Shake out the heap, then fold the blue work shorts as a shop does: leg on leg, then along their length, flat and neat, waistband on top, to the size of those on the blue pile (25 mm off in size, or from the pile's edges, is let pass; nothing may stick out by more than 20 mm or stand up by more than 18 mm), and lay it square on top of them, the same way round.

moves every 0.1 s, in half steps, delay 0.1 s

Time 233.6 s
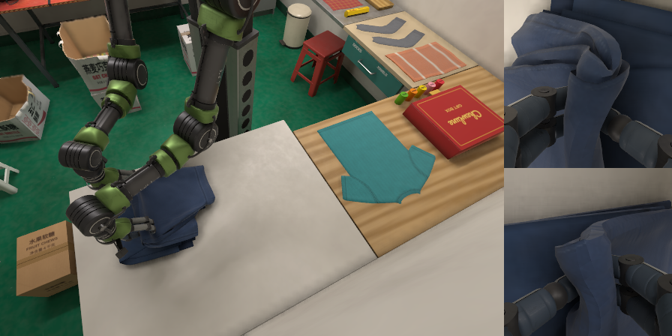C560 R405698340549584524575445537004t500491642i512512645m488512645e400640419 L424698300549584524425555463003t500508641i512487645m488488645e464640360

R476520490505500491500 L474518489505500491500
R472516488503500490500 L472516488505500491500
R472514488503500490500 L471514487503500490500
R473510491503500490500 L471510490502500492500
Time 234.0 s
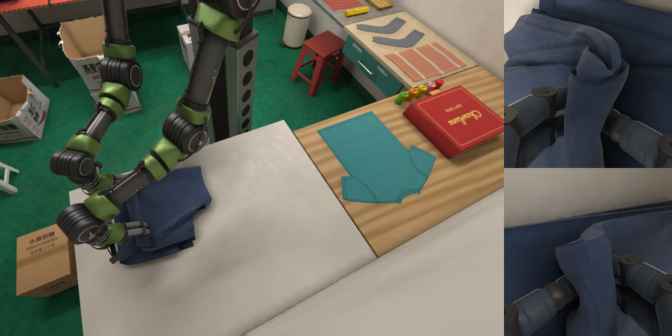C560 R401701338554580526572440535004t500492642i512512645m488512645e397637414 L420701297554580527428560465003t500508641i512487645m488488645e458635354

R475508492 L473508491502500492500
R480506495501502494500 L481506493
R484504495502500497500 L484504495502500497500
R489502498
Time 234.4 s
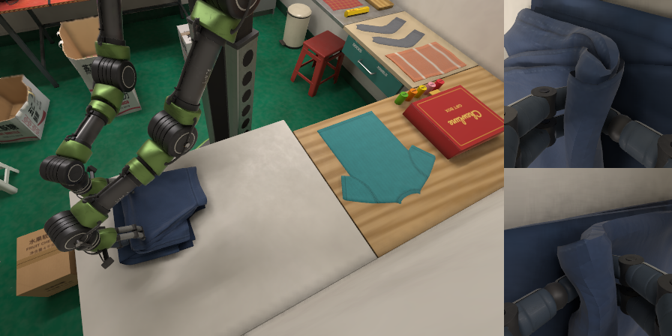C560 R397703337557577528569436534004t500492642i512512645m488512645e394634411 L416703295557577528431564466003t500508641i512487645m488488645e452630349

hold
R499500502
hold
hold
R497498501499502502500 L497498501499500502500
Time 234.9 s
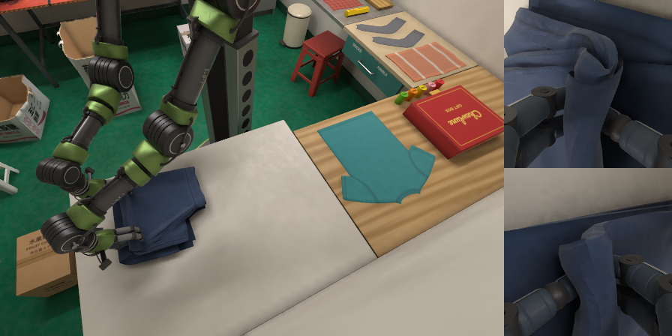C560 R396703336557577528569436534004t500492642i512512645m488513645e394634410 L415703295558577528431564466003t500508641i512487645m488488645e451629349

R494498499498502503500 L493498500498502503500
R489498498497502505500 L488498497496502507500
R485498498496502507500 L483498497495502509500
R480498497495502511500 L480498495495502511500
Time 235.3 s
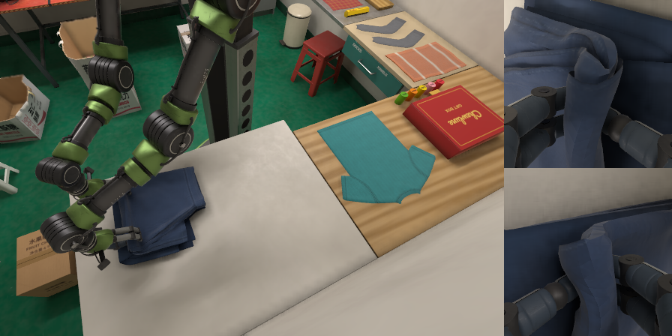C560 R394703335556578527571438534004t500492642i512512645m488513645e394634410 L413703295556579526429562466003t500508641i512487645m488488645e451630349

R479498496494504513500 L475498494495504511500
R480500495494504513500 L474498493494504513500
R480500495494504513500 L474498493493504512500
R480500495494502510500 L475498494494502513500
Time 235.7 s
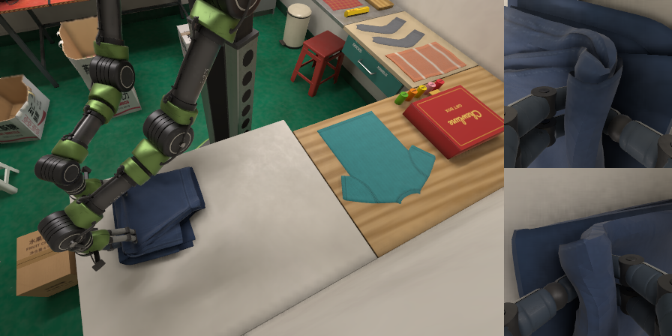C560 R391703334551583523576444534004t500491642i512512645m488513645e394635411 L409703293551583523424556466003t500508641i512487645m488488645e451630349

R482498496494502510500 L480498495495502511500
R485500498495502509500 L483498497497502510500
R487500499498502508500 L488500497496502507500
hold
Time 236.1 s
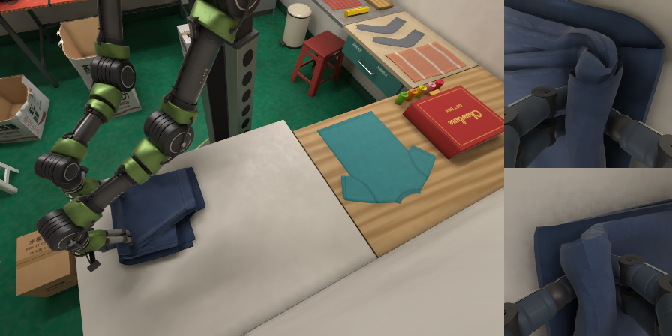C560 R388704333547586520579449535004t500491642i512512645m488512645e394635412 L406703292546586520421551466003t500508641i512487645m488488645e451630350

hold
hold
L499498502
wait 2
L497500501
R499500502499502502500 L494500499500502500500
L492500498
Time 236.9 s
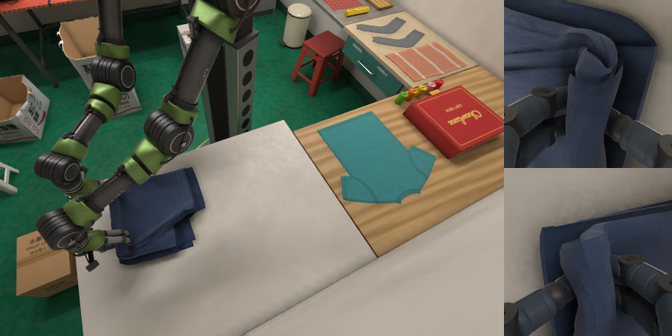C560 R387704333546586520579450535004t500491642i512512645m488512645e394635412 L405703292546587520421550465003t500508641i512487645m488488645e451630349

R501500503500502500500 L492500498
R503498502t500514493i500485494m500485494 L497498501t500486493i500514494m500514494
R507498504t500499500i500498499m500498499 L503496502t500501500i500502499m500502499
R509496505t500488503i500508501m500508501 L507496504t500513503i500492501m500492501
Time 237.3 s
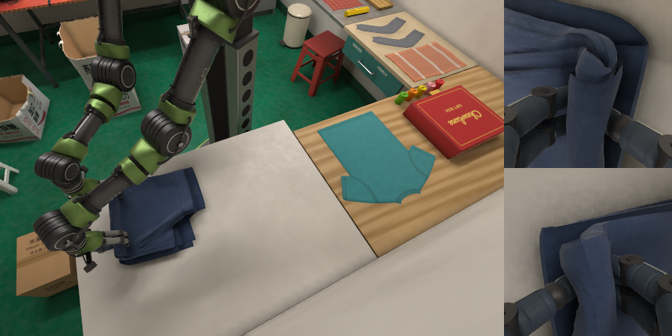C560 R388703333546586520580450534004t500491642i512512645m488512645e395635412 L404703291546586520420550466004t500509642i512487645m488488645e450629349

R510496506t500488503 L509494505t500513504i500492502
R509494505t500484503i500513501m500513501 L510494506t500517504i500487502m500487502
R509494505t500491502i500506501m500506501 L509494505t500510502i500493501m500493501
R506494506t500487501i500507500m500507500 L507494504t500509500i500493500m500493500
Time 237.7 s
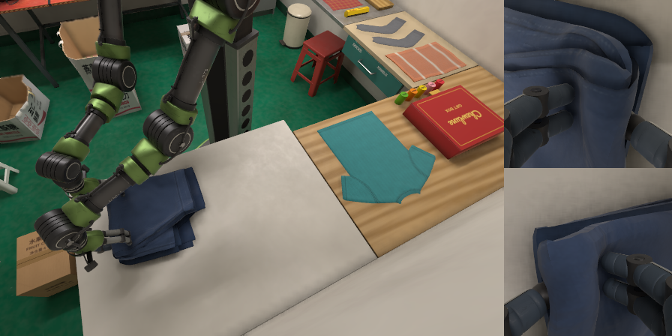C560 R389703334546587520580450534026t500479645i512522646m488522646e395636413 L405703292546587519420550466028t500523646i512478647m488478647e452630350

R504496505t500489501i500504500m500504500 L505496503t500506500i500497500m500497500
Rt500486500i500506500m500506500 Lt500509500i500495500m500495500
R499498502 L499496502t500508500m500496500
R496498500t500486500i500506500m500506500 L497494501501500498500t500510500i500494500m500494500
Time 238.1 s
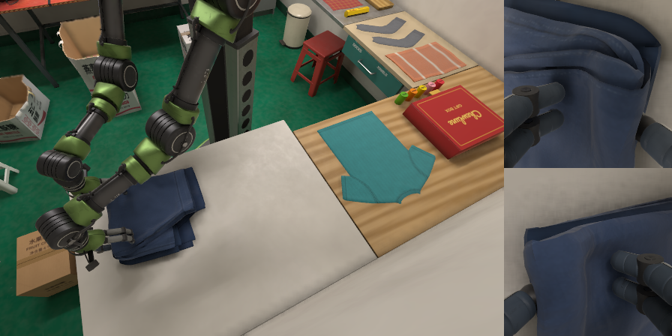C560 R390702334546587520580450534040t500470645i512528647m488528646e396636414 L406702292546587519420550466041t500531645i512472647m488473647e452631350

R494496499501500498500t500486500i500505500m500505500 L494494499t500508500
R492496498t500485500i500506500m500506500 L492494498t500509500i500494500m500494500
R489498498t500487500i500505500m500505500 L490494497t500508500i500494500m500494500
R489496498499500497500t500497501i500506500m500505500 L488494497501500498500t500509500i500494500m500494500
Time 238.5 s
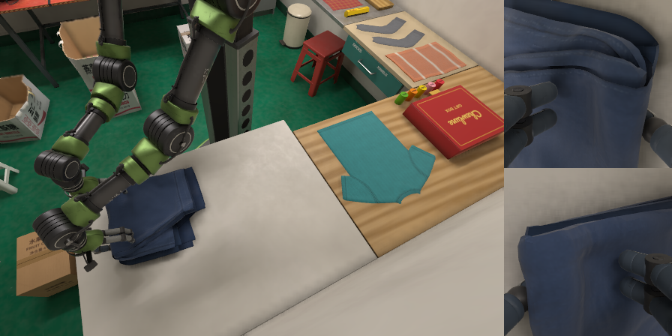C560 R389701334546586520579449534060t500456645i512533647m488534646e395636412 L405701291547586520421551466054t500539645i512467647m488467647e451629349

R489494495499500497500t500502501i500507500m500507500 L488494497i500495500m500494500
R489492495t500505501 L489492495t500501500i500495500m500495500
R489492495501500498500t500501500i500506500m500507500 L489492495499500497500t500500501i500494500m500494500
R490494497 L490492497t500499500m500495500
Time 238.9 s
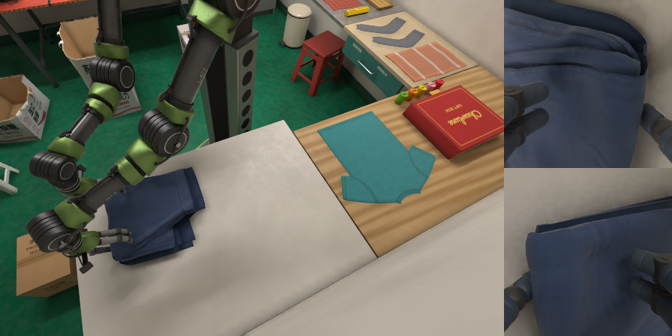C560 R387701332548586520579448534067t500456646i512540647m488540646e394635411 L403701290547586520421552467068t500546645i512461647m488460647e448626347

R490494497501500498500t500497500i500505500m500505500 L490494497t500502500i500494500m500494500
R492494498t500496500i500504500m500504500 L490494497
R492494498t500496500i500504500m500504500 L492494498t500504500i500495500m500496500
R494494499t500495500i500505500m500504500 L496494500t500504500i500495500m500496500
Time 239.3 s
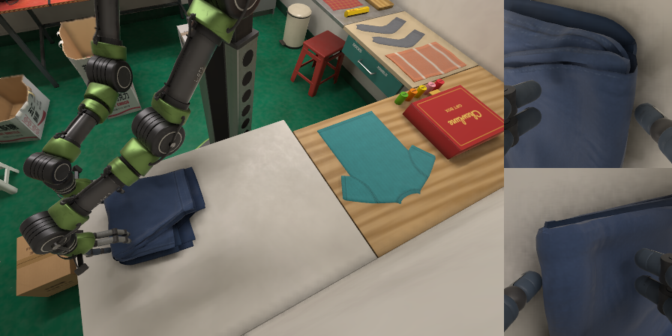C560 R385700332548585521578447533075t500453646i512545647m488545646e393633410 L401700289548585520422553467075t500547646i512455647m488455647e446624346

R496494500m500504500 L497492501500500500500t500504500m500496500
R499494502t500495500i500505500m500505500 L499492502t500505500i500495500m500495500
R502494504501500498500i500504500 L501492503501500498500m500495500
Rt500497500i500504500m500504500 L502494504t500503500i500497500
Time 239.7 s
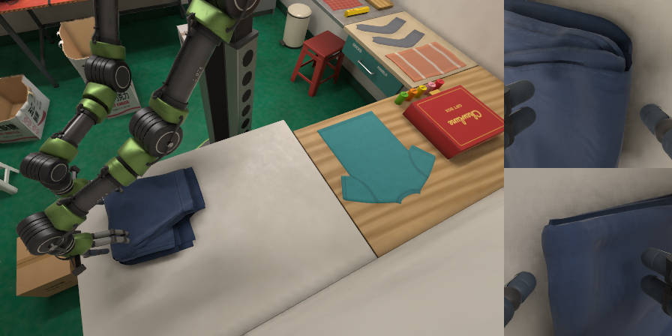C560 R384699331548585521578447533085t500448646i512550647m488550647e392633409 L401699289548585520422553467085t500552646i512450647m488450647e446623345

R502496504t500498500
Lt500501500
hold
hold
R501506503 L502504504
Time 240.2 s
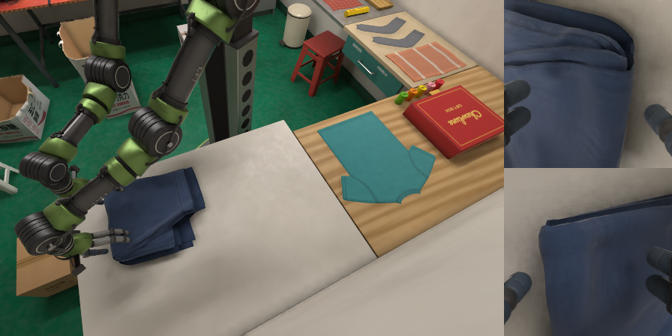C560 R385699331549585521578447533090t500446646i512553647m488553647e392633409 L401699289549585521422553467089t500554646i512448647m488447647e445623345

R502512504 L503512502
R504520505 L505520503
R507522504 L507522504
R514518508 L514516508
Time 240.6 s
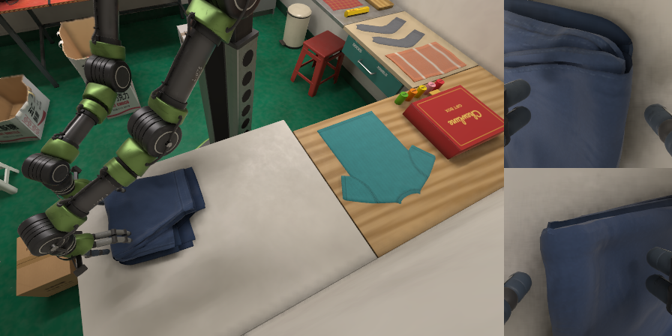C560 R385702332549585521578447533090t500446646i512553647m488553647e392633409 L401702289549585521422553467089t500554646i512448647m488447647e445623345

R520510512 L517510510
R520504512 L517502510
R515500509 L514500508
R510498506 L512498507
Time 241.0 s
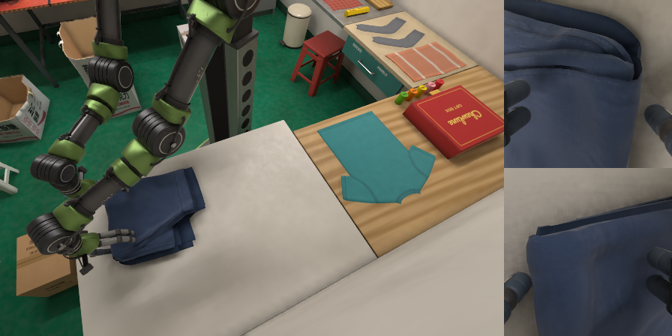C560 R388703333549585521578447533090t500446646i512553647m488553647e394635411 L404703290549585521422553467089t500554646i512448647m488447647e448626346

R509498505500498500500 L513498506500498500500
R510498503 L515498507
R511498505 L516498508
R513498506500498500500 L518498509500498500500
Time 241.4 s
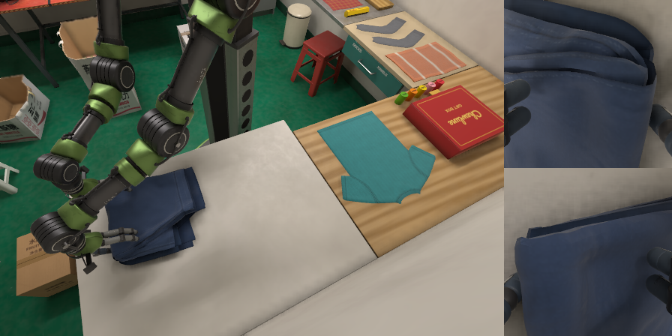C560 R389703334549585522578447534090t500446646i512553647m488553647e395635412 L406703291549585521422553466089t500554646i512448647m488447647e450628348

R513498506 L518496509
R515498507498496499500 L518498509500498500500
R513498506 L518498509500498500500
R513500506 L518498509
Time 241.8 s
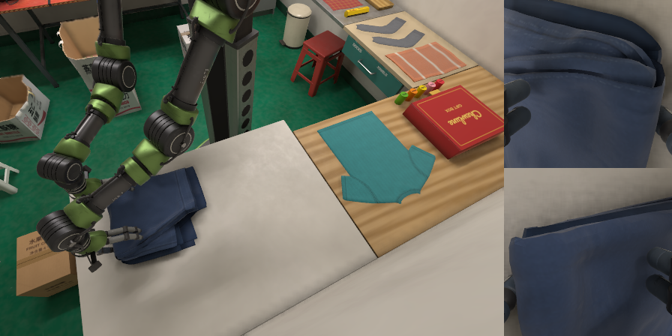C560 R392703334549585522577447535091t500445645i512553647m488553647e395636413 L408703292548585522423553465090t500555645i512448647m488447647e452630350

R513500506500498500500t500502500 L518498509500498500500
R512500507 L518498509500496500500t500498500
R512498507500498500500 L518498509
R513498506500498500500 L518498509
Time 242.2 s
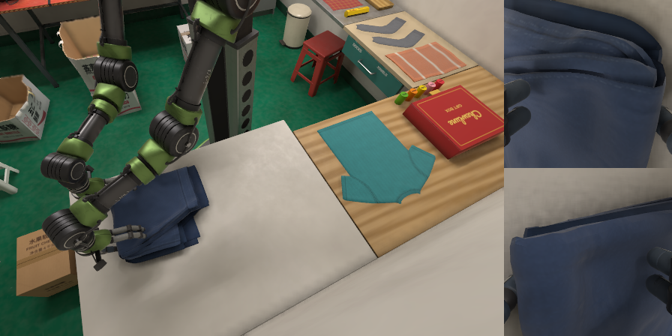C560 R393703335548585522577447536090t500446645i512553647m488553647e396637414 L411703293548585523423553464090t500555645i512448647m488447647e455633352

R513498506 L520498510t500497500
R513498506500498500500 L518498509500498500500
R510498506500498500500 L516498508
R509498505 L512498507
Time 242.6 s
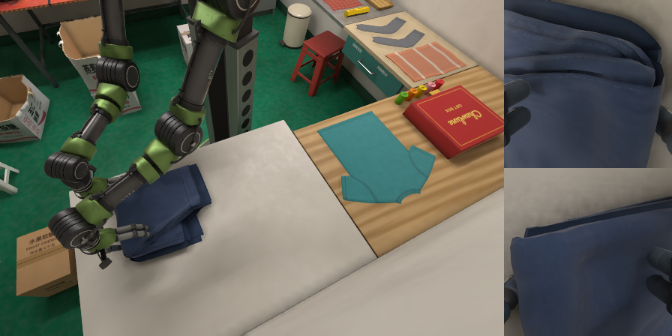C560 R395703335548585523576447537090t500446645i512553647m488553647e397637414 L414703294547585523423553463090t500555645i512448647m488447647e457635353

R507498504 L509498505
hold
Lt500497501
L502498504
hold
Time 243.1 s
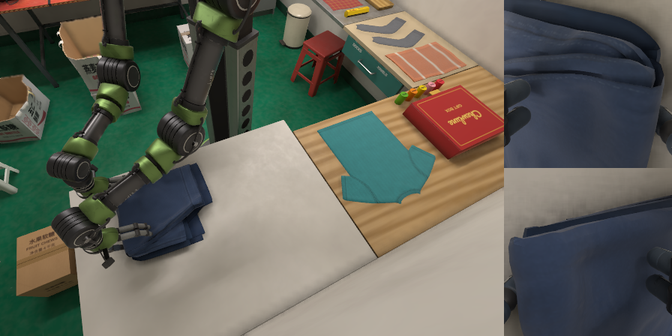C560 R396703336548585523576447537090t500446645i512553647m488553647e397637414 L415703295547585523423553463090t500554646i512448647m488447647e458635354

hold
R497498501 L499498502
R493498500499500502500t500500501i500501500m500501500 L493496500t500498500i500498500m500499500
R486496496498500503500 L486496496499500502500
R481494493t500498500i500502500m500502500 L481494493498500503500t500499500m500498500
R477492491497500505500 L477492491497500505500t500502500
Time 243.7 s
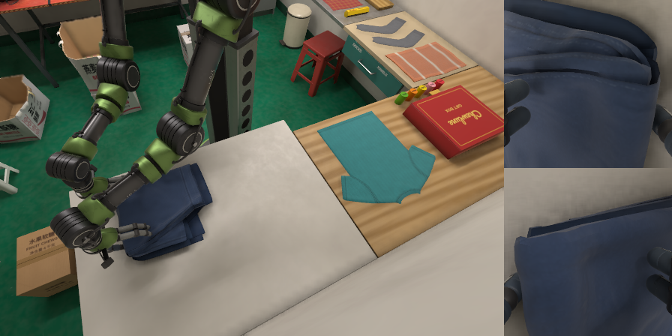C560 R395703335547585523577448537091t500446646i512554647m488554647e397637414 L414703294547585523423552463089t500553646i512446647m488447647e457634353

R477488491496500507500t500497499i500503500m500503500 L477488491496500507500t500504500i500497500m500497500
R484476495495498509500m500502500 L484474495495500509500t500504500
R492460498494500513500t500496500i500503500m500503500 L492460498493500512500t500505500i500496500m500496500
R501450503493500515500 L501450503493500515500
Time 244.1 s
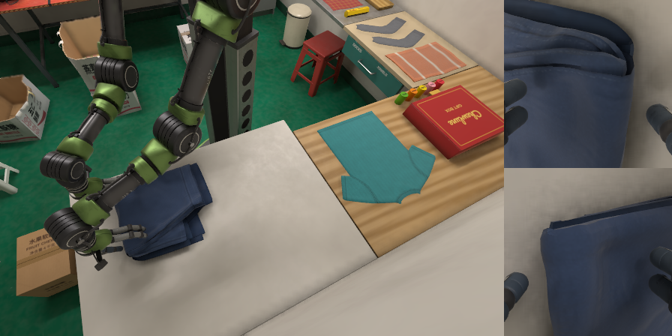C560 R391701333544587521579452539096t500443645i512556647m488556647e397637414 L410701292544587521421548462095t500556646i512444647m488444647e457635353

R506446506492500516500t500496500i500504500m500504500 L508446502492500516500t500504500i500496500m500496500
R512446514492500516500 L520444503492500516500
R521446522493500515500t500497500i500504500m500504500 L532444501492500516500t500504500i500496500m500496500
R527444528493500515500 L542446500493500515500
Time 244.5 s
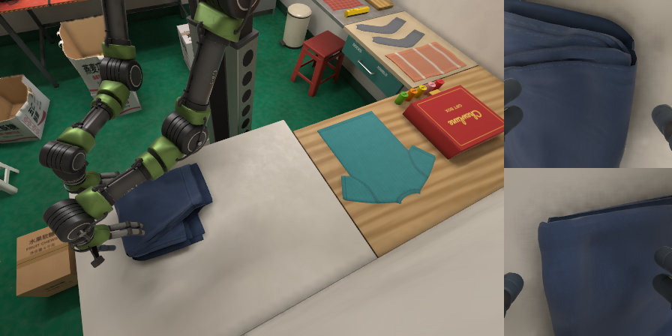C560 R392692334535592517583461540103t500439645i512560647m488560647e400640418 L412692292535592517417539460103t500561646i512440647m488440647e462639358

R532446531493500515500t500496500i500504500m500504500 L547446500493500515500t500504500i500496500m500496500
R532446531492500516500 L548446501493500515500
R532446531493500515500t500496500i500504500m500504500 L549446500493500515500t500504500i500496500m500496500
R531446533493500515500 L549444500493500515500
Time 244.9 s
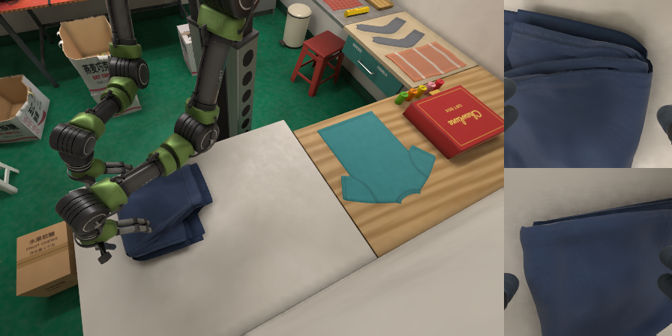C560 R397683339527596513586471542111t500435645i512564647m488563647e403643424 L419683292527596513414529459111t500565646i512436647m488436647e469643362

R530446532493500515500t500497500i500504500m500504500 L548444499493498515500t500504500i500496500m500496500
R530446532493500515500t500498500 L548446501493500515500t500502500
R532446531493500515500t500497500i500504500m500504500 L547446500493500515500t500503500i500497500m500497500
R532446531493500515500i500502500m500502500 L548446501493500515500
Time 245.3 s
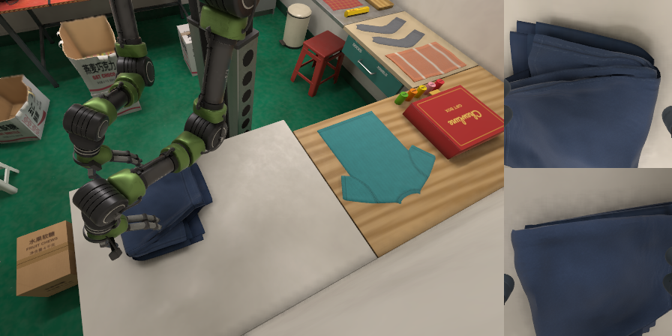C560 R402674344518598508588480543119t500431645i512568647m488568647e407645429 L427674291518598509412520457120t500569646i512432647m488432647e475645365

R532446531493500515500t500496500i500503500m500503500 L548444499492500514500t500504500i500497500m500497500
R532446531492498516500 L548446501492500514500
R531448533493500515500t500497500i500503500m500503500 L547446500493500515500t500503500i500497500m500497500
R528450531493500515500t500498500 L544450501493500515500
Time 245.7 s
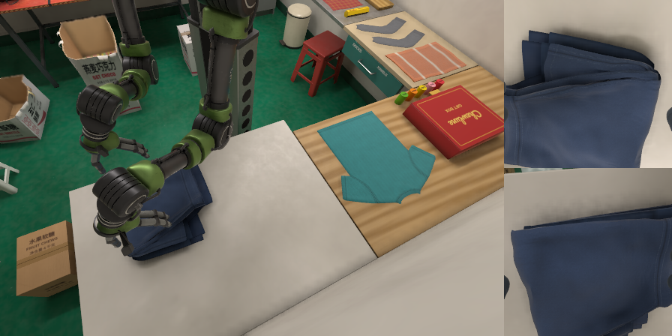C560 R407665349509600504589490544126t500427645i512572647m488571647e410646432 L435665291509600504411510456126t500573646i512428647m488428647e479646367

R526454527494500513500t500498500i500502500m500502500 L541454502494500513500t500502500i500498500m500498500
R521462522495500511500 L532462501494500510500
R517472518498500508500 L525470501496500507500
R509484512
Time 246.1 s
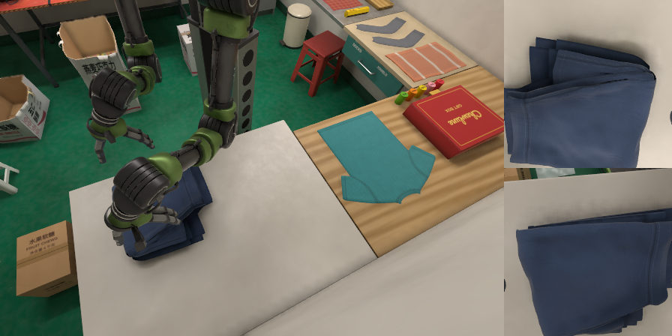C560 R411658353502600500590498544126t500425645i512574647m488574647e412646433 L441658291501600500410501456126t500575646i512426647m488426647e482647367

R503492507 L506490501499500502500
L501496503
hold
hold
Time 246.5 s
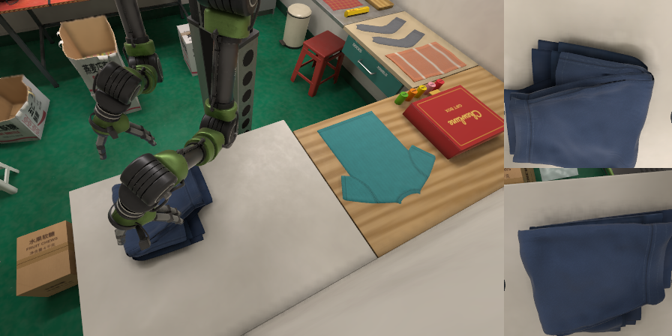C560 R412656354500600500590500544126t500425645i512574647m488574647e412646433 L442656291500600500410500456126t500576646i512426647m488426647e482647367

hold
R498504496501500498500t500501500i500499500m500499500 L504502509501500503500
R494510487502500497500t500502500 L508508517503502507500t500499500i500501500m500501500
R488520474502500492500t500505502i500497501m500496501 L513516529504504509500
R484528465503500490500t500504500i500497500m500497500 L518522536504504512500
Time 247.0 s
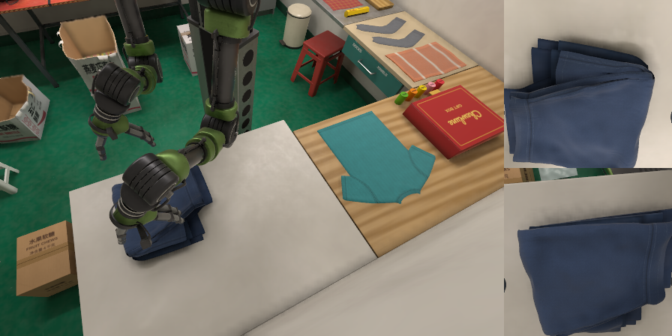C560 R411658352502600501590498544126t500426645i512573647m488573647e412645432 L443657292498600501410499457126t500575646i512427647m488427647e484648370

R480534455505500489500t500505502i500496501m500496501 L521526546507506516500t500496502i500503501m500503501
R478538451506500487500t500512503i500491503m500491503 L524530552507506519500t500499500i500501500m500501500
R477540446507500485500t500501500i500501500m500499500 L527534556507508519500t500497501i500502501m500503501
R477542446507500485500t500507501i500494501m500494501 L527534556506508520500t500500499i500500499m500500499
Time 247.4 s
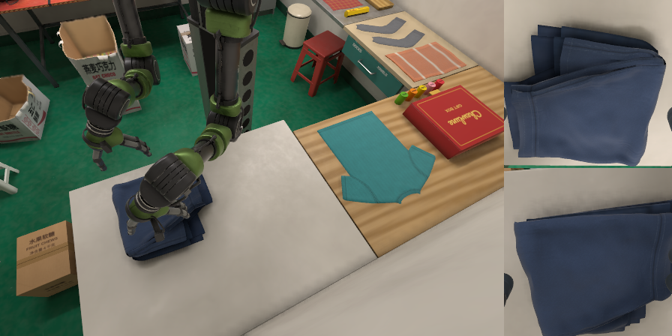C560 R408663344508600505590490544115t500435648i512567649m488566648e410643426 L446662299489599504409492460126t500572647i512429647m488429647e488650379

R475542445505500484500t500496497i500502498m500502498 L528534554506508520500t500497501i500502501m500503501
R474542447505500484500t500500498i500500498m500500498 L527534556507508519500t500500499i500501499m500500499
R474542447505500484500t500499498i500500498m500500498 L527534556507506519500t500497501i500502501m500502501
R475540445507500485500t500503499i500498499m500497499 L525534555507508519500t500500499i500500499m500500499
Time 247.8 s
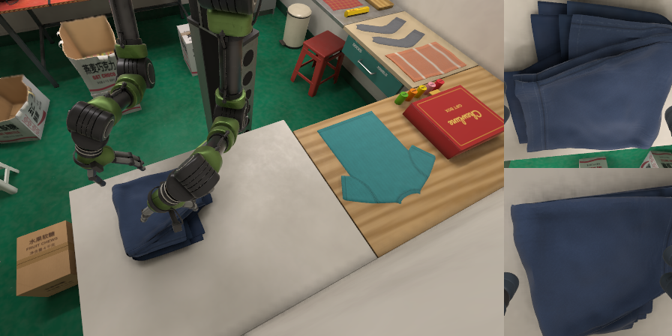C560 R404671335517598509588480543114t500434646i512567647m488566647e407640418 L451668308478597509409483464123t500571646i512430648m488430647e491651390

R477542446507500485500i500496500m500496500 L526534553509508520500t500497501i500501501m500502501
R477540446507500485500t500504501m500497501 L526534553509508520500t500501499i500500499m500500499
R477542446505500484500t500515502i500489502m500489502 L528534554509508520500t500498500i500501500m500502500
R477540446504500486500t500504500i500496500m500496500 L527534556506506520500t500501499i500501499m500500499
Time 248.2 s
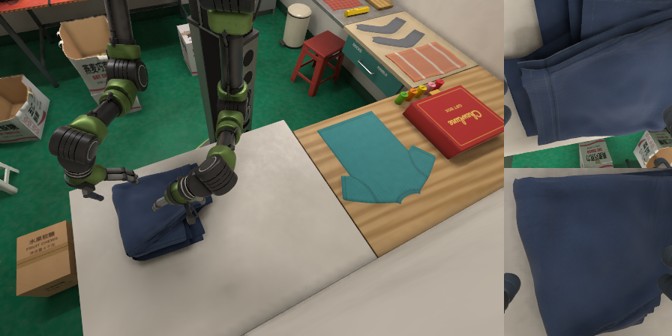C560 R401678325526596514586471542107t500438646i512563647m488562647e404634409 L455674317468593514410474466121t500569646i512431648m488432647e492651399

R481544451503500488500i500497499 L527534556506506520500t500497501i500501501m500502501
R484544457503500490500t500500499i500500499m500500499 L527534556507508519500t500500499i500500499m500499499
R494548468t500509500i500494500m500494500 L526536553507508519500t500498500i500501500m500502500
R500552477t500500499i500499500m500501500 L524536552507508519500t500500499i500501499m500501499
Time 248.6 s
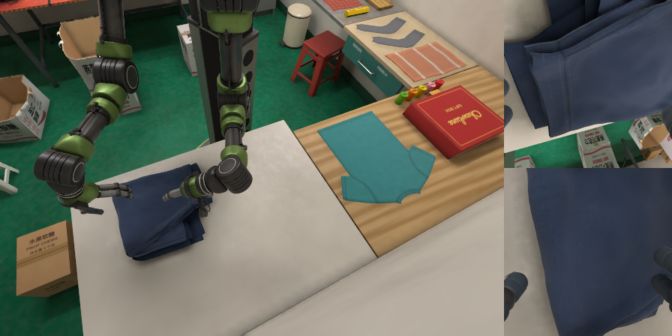C560 R398686317533593517583463541096t500444646i512558647m488557647e401627400 L459680326458588520412465469118t500568646i512432647m488433647e490650407

R506554483t500504500i500495500m500496500 L519542549504506516500t500497501i500502501m500503501
R507554485498500499500t500497500i500499500m500500499 L512546545501504514500t500492501i500506501m500506501
R508554486t500498500 L507552542500502512500t500499500i500501500m500501500
R508554486t500499500m500501500 L505554538500502512500t500496501i500503501m500504501
